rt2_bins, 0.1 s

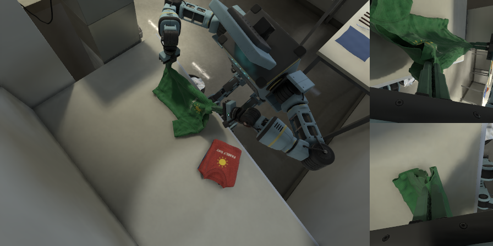R 447 -276 158, 5 0 -100, -99 -10 -5, 3. L 399 98 193, 26 -76 -60, -17 -64 75, 2. Base. Camera 855 373 1117, -28 -29 -92, -83 55 8

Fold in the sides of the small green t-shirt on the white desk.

0 128 128 129 128 128 128 255 128 128 129 128 128 128 253 128 128 128
